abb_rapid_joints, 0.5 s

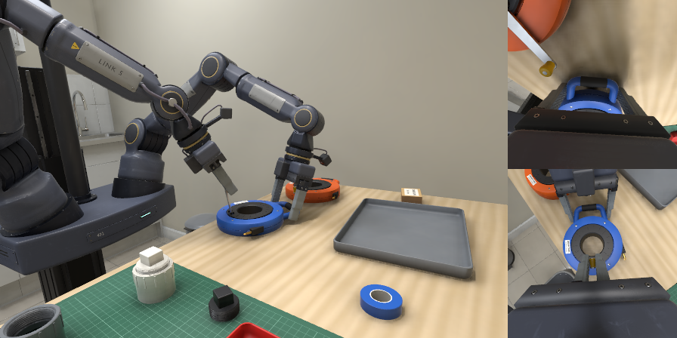R joints -18 37 14 103 -33 26 3, 486 56 95, 31 38 -87, 77 -64 0, 12. L joints -3 56 -6 62 0 74 52, 570 159 19, -22 -27 -94, 78 -63 0, 95. Torso joints 441. Camera 853 -467 277, -49 85 -22, 87 49 -6
T_ROB_R: MoveAbsJ [-18.4,37.3,14.0,103.2,-33.2,25.7,2.8], vmax, fine, tool0;
T_ROB_R: g_MoveTo 11.7;
T_ROB_L: MoveAbsJ [-2.5,56.1,-5.6,62.3,0.4,74.1,51.6], vmax, fine, tool0;
T_ROB_L: g_MoveTo 94.9;
Set_torso [441.0];

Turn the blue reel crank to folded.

T_ROB_R: MoveAbsJ [-21.5,47.0,10.9,95.7,-35.0,23.1,4.7], vmax, fine, tool0;
T_ROB_R: g_MoveTo 9.4;
T_ROB_L: MoveAbsJ [-2.6,56.0,-5.6,62.3,0.5,74.1,51.7], vmax, fine, tool0;
T_ROB_L: g_MoveTo 85.1;
